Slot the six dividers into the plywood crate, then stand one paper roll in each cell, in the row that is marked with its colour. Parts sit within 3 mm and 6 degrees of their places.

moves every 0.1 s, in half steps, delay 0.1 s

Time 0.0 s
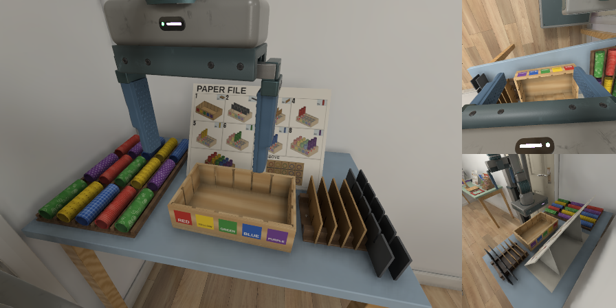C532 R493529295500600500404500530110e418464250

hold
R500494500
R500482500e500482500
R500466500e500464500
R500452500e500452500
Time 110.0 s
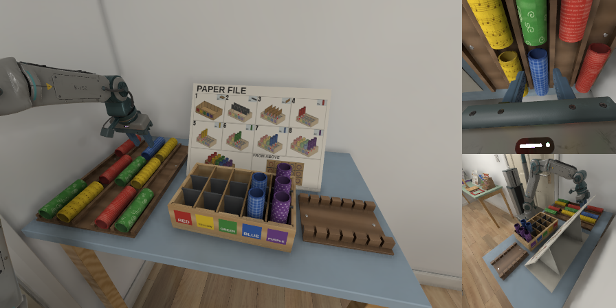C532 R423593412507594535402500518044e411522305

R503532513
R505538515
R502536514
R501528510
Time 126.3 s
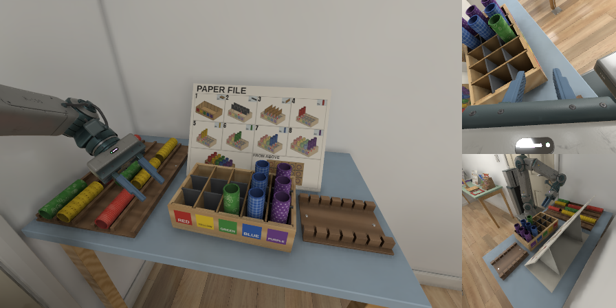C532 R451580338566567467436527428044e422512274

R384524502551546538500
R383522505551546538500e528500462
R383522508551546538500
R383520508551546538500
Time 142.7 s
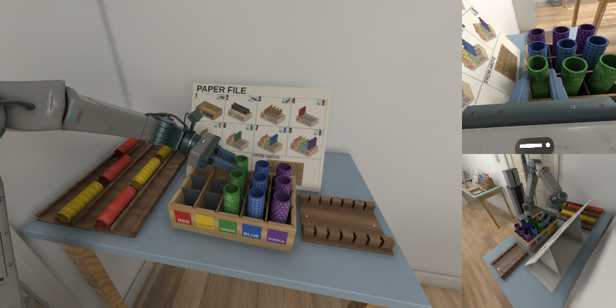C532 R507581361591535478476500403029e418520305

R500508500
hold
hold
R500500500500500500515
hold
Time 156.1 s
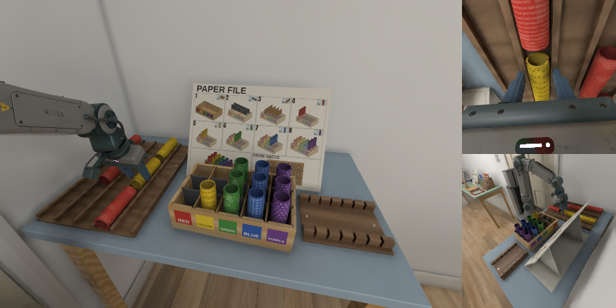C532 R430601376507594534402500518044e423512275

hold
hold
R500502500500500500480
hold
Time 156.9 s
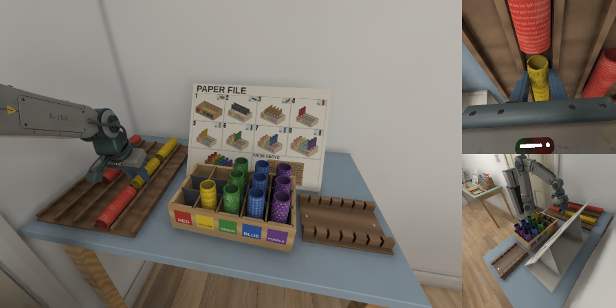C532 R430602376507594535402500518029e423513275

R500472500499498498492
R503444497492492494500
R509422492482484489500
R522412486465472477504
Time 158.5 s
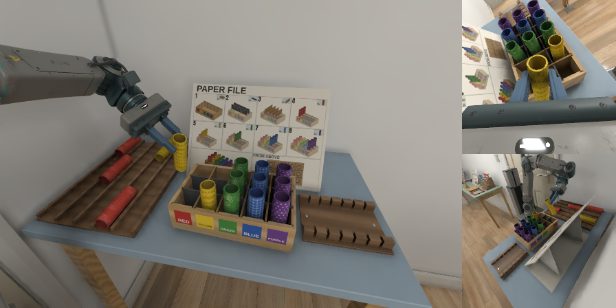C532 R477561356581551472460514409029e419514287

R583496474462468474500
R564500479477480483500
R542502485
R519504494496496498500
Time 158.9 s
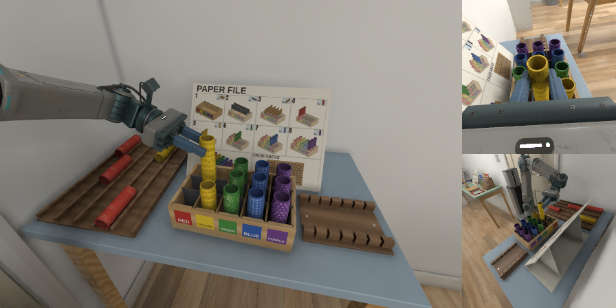C532 R490561352591536477475501403029e421514283

hold
R502500499500500500500
hold
hold
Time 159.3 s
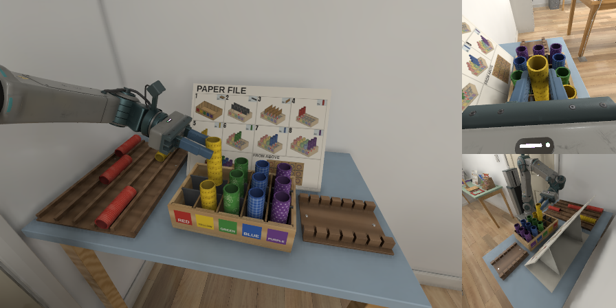C532 R491561351591535477476500403029e421514282

R500506500
R501516502
R501532502
R500544500
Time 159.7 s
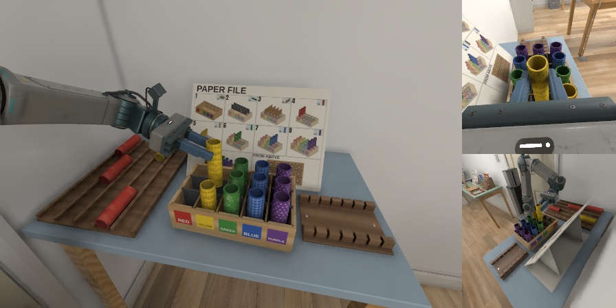C532 R491565351591535477476500403029e421514284

R500554500e485506523
R500558500
R498558501
R499552498
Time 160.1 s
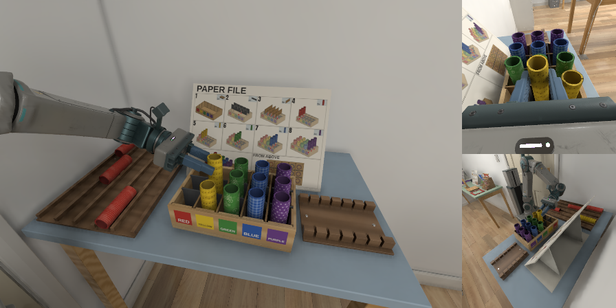C532 R491575351591535477476500403029e418515289

R500542500
R500528500
R500516500
R500508500
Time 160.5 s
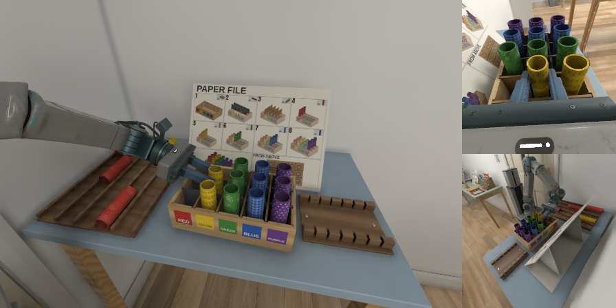C532 R491582351591535477476500403029e417516292

hold
hold
R500500500500500500515
hold
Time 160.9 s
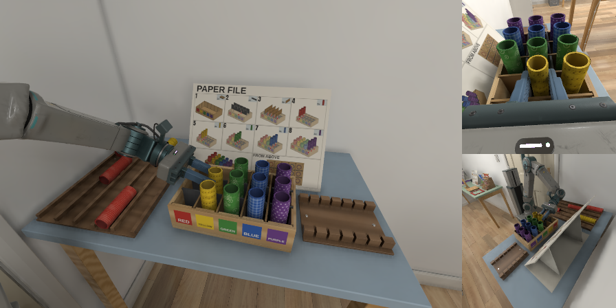C532 R491582351591535477476500403044e417516292

hold
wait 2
R490494501
R475488505
R452478515
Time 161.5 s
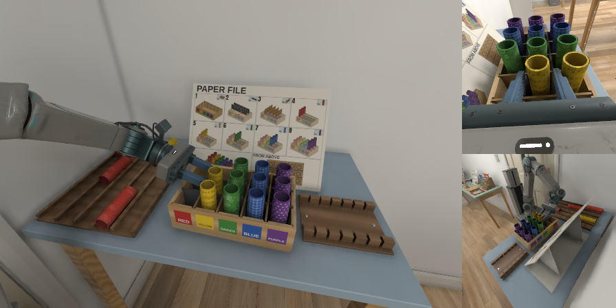C532 R488581352591535478476500403044e417516292

R436472526501502502500
R420476539516512510500
R416488553530526519500
R422502556543536529500
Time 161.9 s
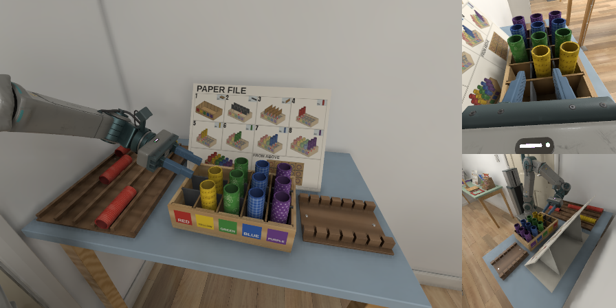C532 R472577361585546473465511407044e414517294

R435512556550542534500
R445516552555544537500
R446520557555546537500
R447520558555546537500
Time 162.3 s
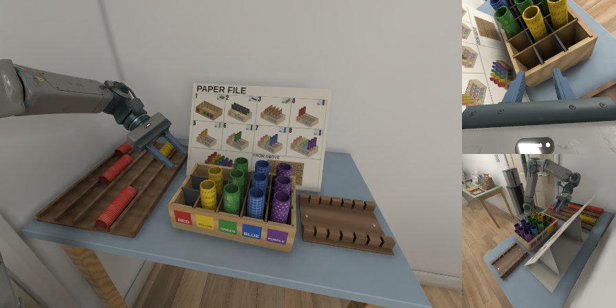C532 R462580371564572473438528427044e413520301

R447522561555546537500
R450522564555546537500
R451522566555544537500
R454522569555544537500
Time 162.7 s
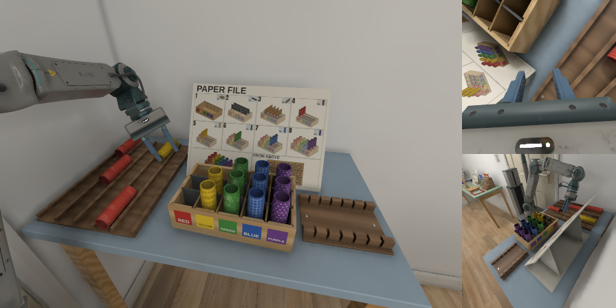C532 R451584383538592488413531463044e414521304

R455520567557546538500
R458522570557546538500
R459520569554544535500e501492483
R461518568547538531500
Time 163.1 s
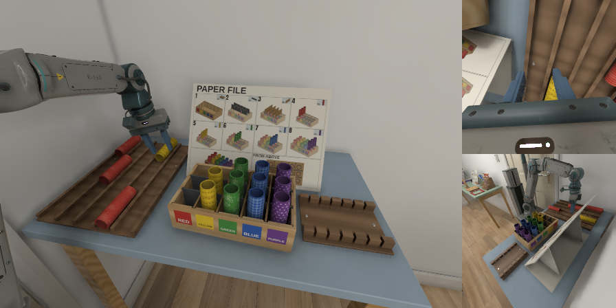C532 R443588398514597517401514501044e416520302

R464516562539530524500
R476516549526520515500
R483512533512510508500
R490506516
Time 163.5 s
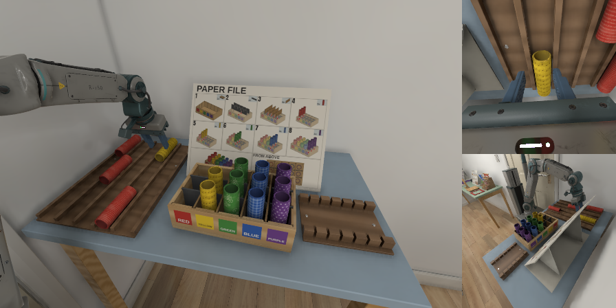C532 R437591408507594534402501518044e415520304

hold
hold
hold
R501506502
R501514504502500499500
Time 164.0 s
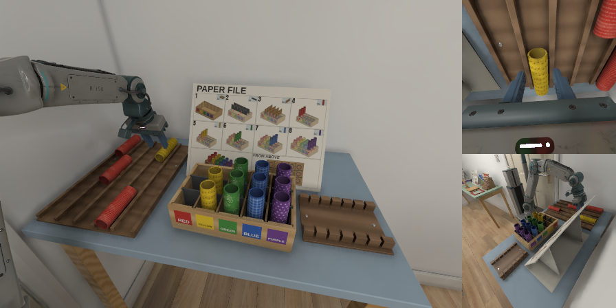C532 R436592409506594534402500518044e415521304

R502524509
R503532513
R505536515
R503538513
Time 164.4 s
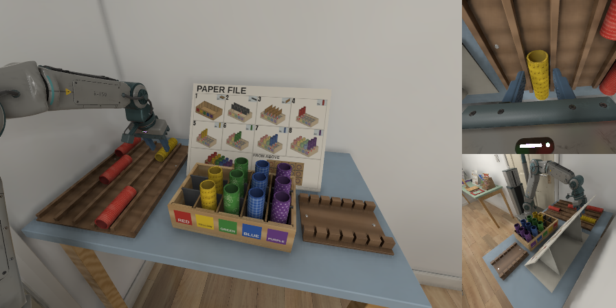C532 R437598411507594535402501518044e414522307

R503528510
R501518507
R500508503
hold
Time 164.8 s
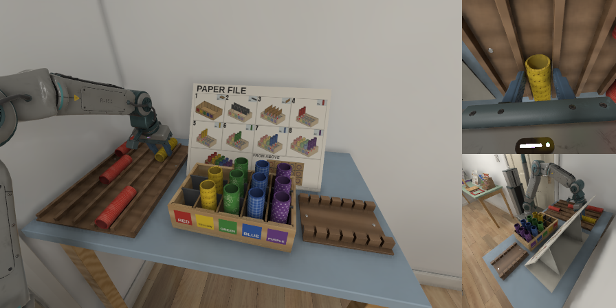C532 R437602413507593535402500518044e414523310

R500502500
hold
hold
R500502500500500500480
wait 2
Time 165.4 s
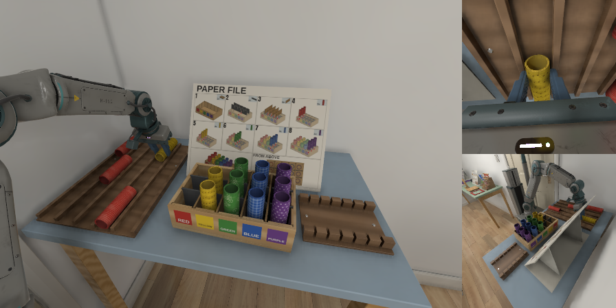C532 R437602413507593535402500518031e414523310

hold
R500496500
R500484500
R502462499496496498492
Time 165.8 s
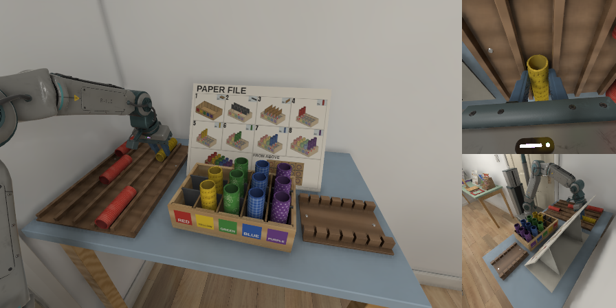C532 R437601413507593535402500518029e414523310

R505436493492492494500
R514420483480484486500
R527414467465472477504
R538420455453462469500
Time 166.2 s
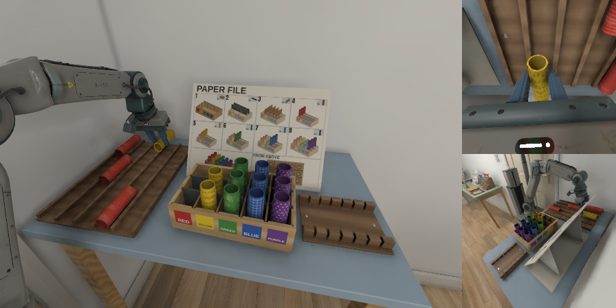C532 R440586409512597523401511506029e415523310

R547428444447458466500
R553436436446456465500
R559444431446456465500
R562450428446458465500e490504501
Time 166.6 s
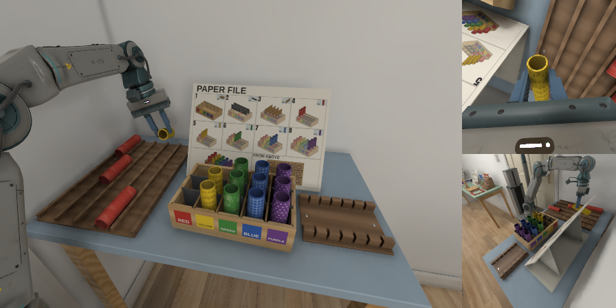C532 R450573397532595495409529470029e415525314

R565454426448458463500e487496490
R569460427448456463500
R572462428446456465500
R576466432446456465500
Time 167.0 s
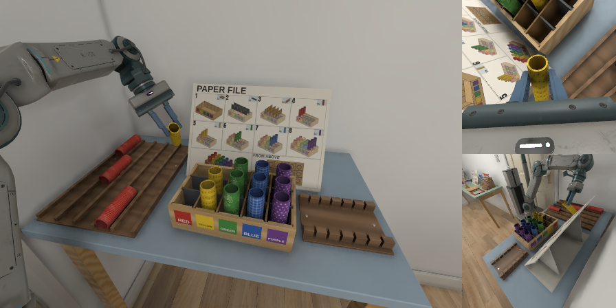C532 R463564382557578476431531434029e413524310

R579470438446456465500
R582476443448456463500
R585484448448458463500
R586494456453462467500
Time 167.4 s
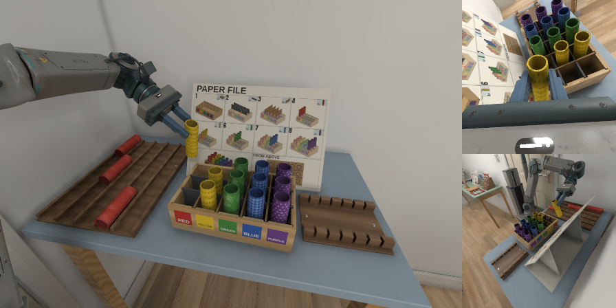C532 R481559369583548473463512408029e414519301

R584504465462468474500
R569510476476478484500
R549512484486490493500
R526510494
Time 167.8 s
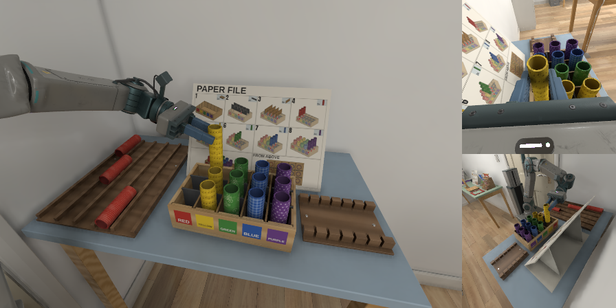C532 R493560365591536477476500403029e417517296

hold
R502502499
hold
hold
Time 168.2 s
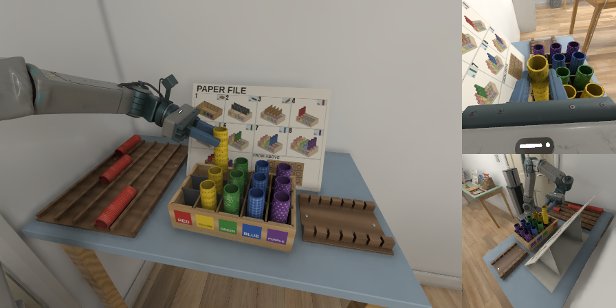C532 R494561364591536477476500403029e417517296

R500506500
R500514500
R500530500
R500542500
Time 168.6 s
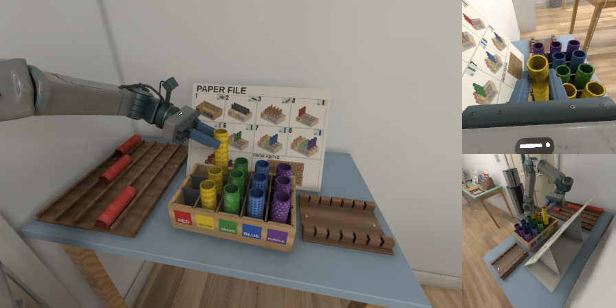C532 R494564364591536477476500403029e417518297

R500554500
R500560500
R500560500
R500554500
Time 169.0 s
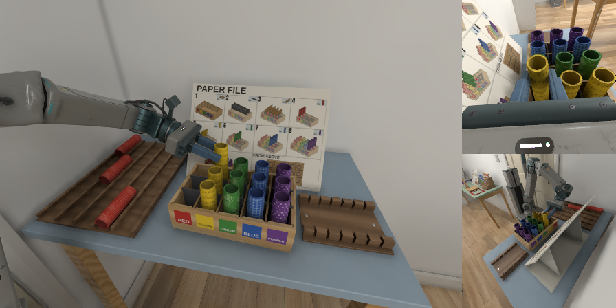C532 R494575364591536477476500403029e416519301

R500540500
R500528500
R500514500
R500508500
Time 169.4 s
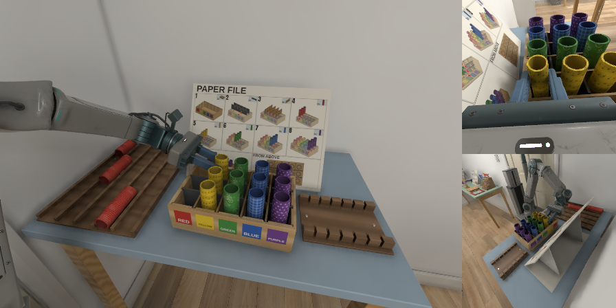C532 R494582364591536477476500403029e416520304

hold
hold
R500500500
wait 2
R500500500502498499515
hold
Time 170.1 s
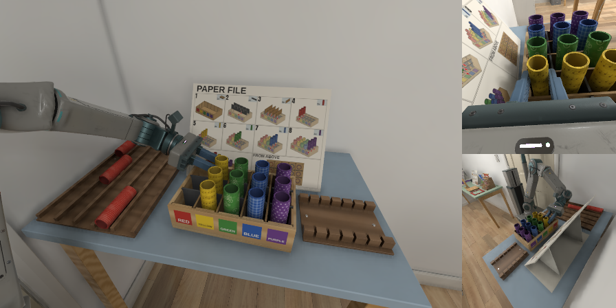C532 R494582364591535478477500403043e415520304

R500500500500500500500
hold
R496498501
R486492502
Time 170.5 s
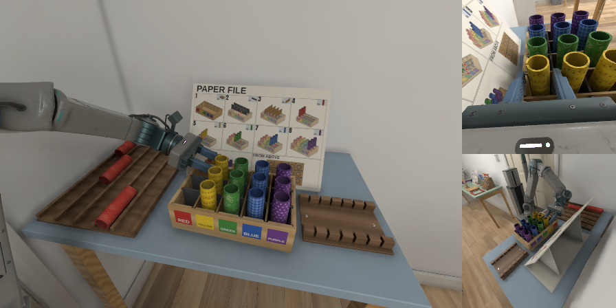C532 R494582365591535478476500403044e415520304

R466482506
R443472507
R421472500507506505500
R403480485520518514500
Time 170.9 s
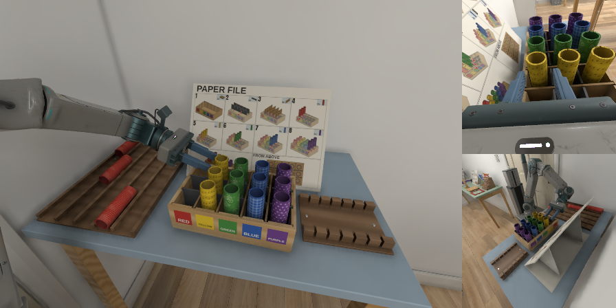C532 R481577365589538477474503404044e414519301

R402494471535532523500
R410504466544542530500
R422514461550546534500
R426516463551548535500
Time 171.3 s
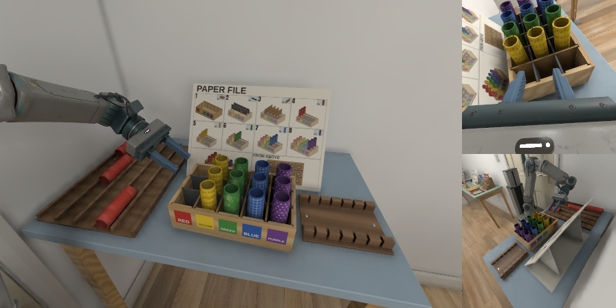C532 R465578359575560471450521416044e415516293

R426520460551548535500
R428522462552550537500
R429522460552550537500
R431522462552548537500
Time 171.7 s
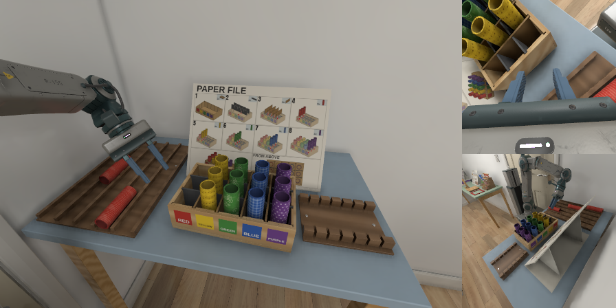C532 R449582351545587479418531452044e420513280

R431522462552548537500
R432522461552548537500
R433522462552548537500e567508387
R436522462551548535500
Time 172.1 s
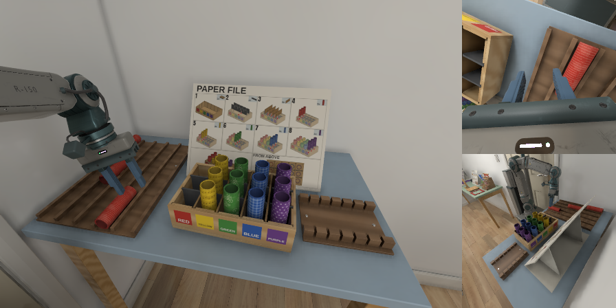C532 R437587344522597500403522487044e431513258

R440520464547544533500
R445518463539536527500
R453516467528524521500
R465512475515514511500
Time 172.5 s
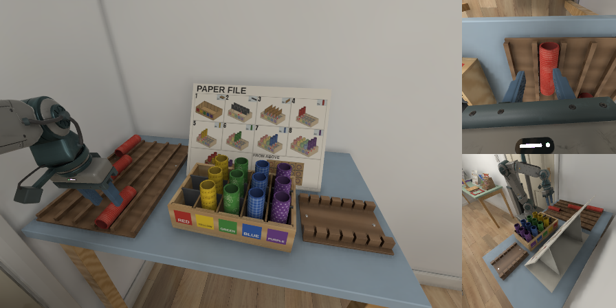C532 R426591337507597524401503516044e440518239

R480508486
R492504494
hold
hold
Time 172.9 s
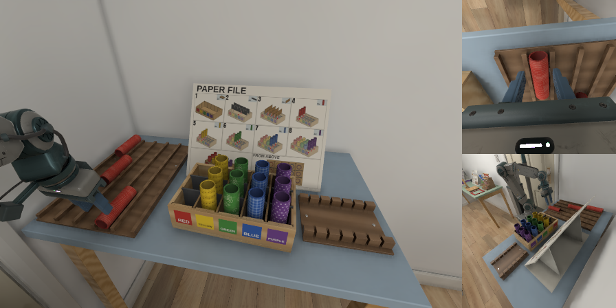C532 R423592335506596526402501518044e440518236

R498504501
R500512503
R501524507
R503534510501500502500
R503538510
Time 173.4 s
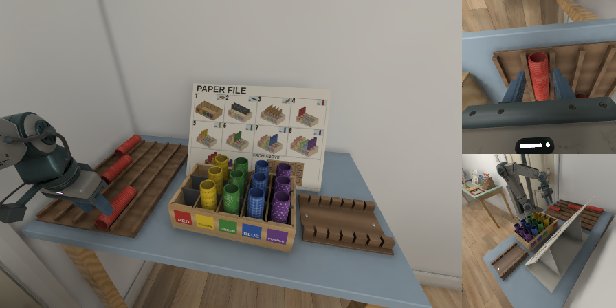C532 R423596337506596526402501518044e439518238

R502536509
R501528507
R501518507
R501508502
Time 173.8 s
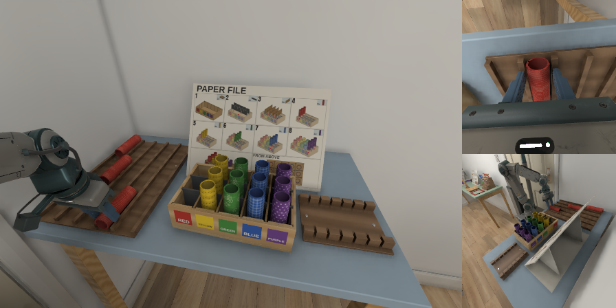C532 R423602338505596527402500518044e438516242

R500504500
hold
hold
R500502500500500500480
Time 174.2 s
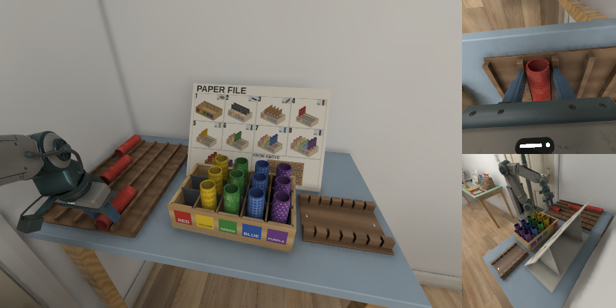C532 R424602338505596527402500518044e438516242

hold
hold
hold
R500494500
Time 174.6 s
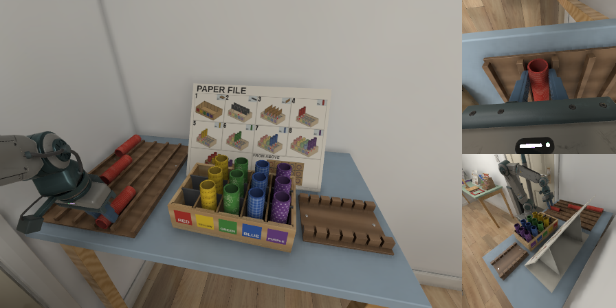C532 R424602338505596527402500518029e438516242

R500482500
R503460500495496497492
R506438498487488490500e508500509
R510422497473476481500
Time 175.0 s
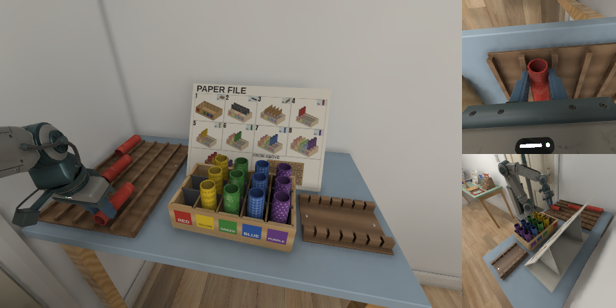C532 R424595338507597523401504515029e439517241

R519420492457464471504
R529424494446456465500
R539426493442454460500
R550428497442454460500
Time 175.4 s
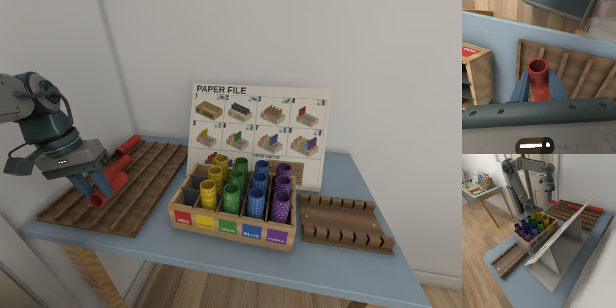C532 R430579336526596495405525483029e433513254

R560432499442452460500
R569440501441452461500
R576448503441452459500
R583456508441454459500
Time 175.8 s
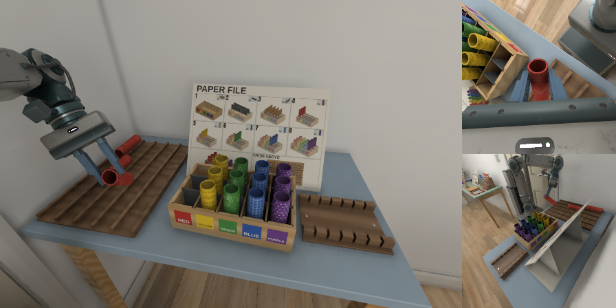C532 R442567336555579472425532442029e426512267

R587464510442452460500
R589472511442452460500
R588478514442452460500
R585484517448456463500
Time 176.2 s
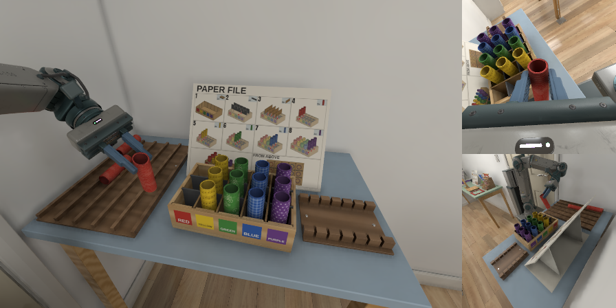C532 R460560338582548468456518412029e423512272

R582490516456462470500
R569496512469472479500
R550500510482484489500
R531502505493494495500
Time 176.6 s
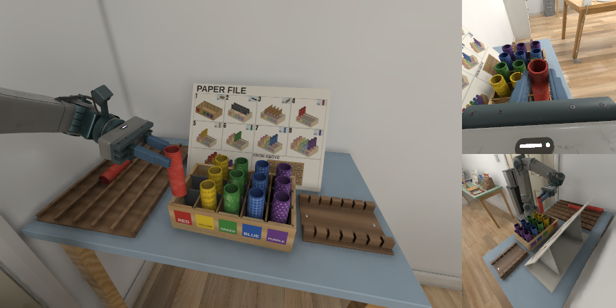C532 R473559341593528476475501403029e423512272

hold
hold
R500500500
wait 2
R501506502
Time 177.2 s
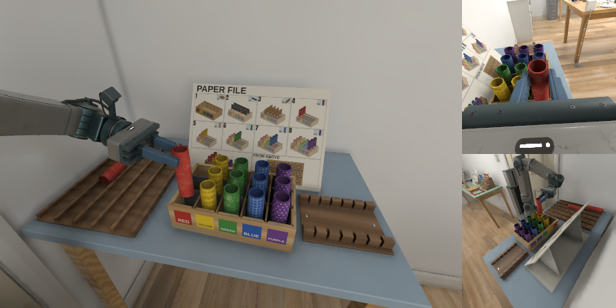C532 R475559341593527477475501403029e423512273

R501516502
R501530502499498498500
R500544500
R500554500
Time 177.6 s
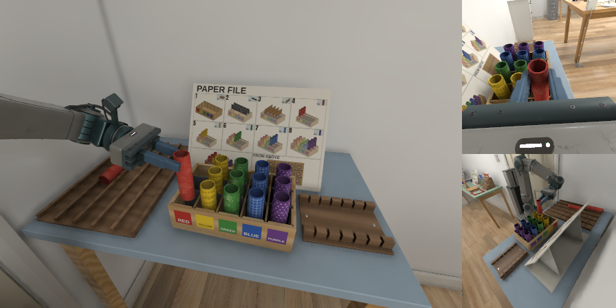C532 R475565341594526477476500403029e422513275

R500560500
R500558500
R500554500
R500540500
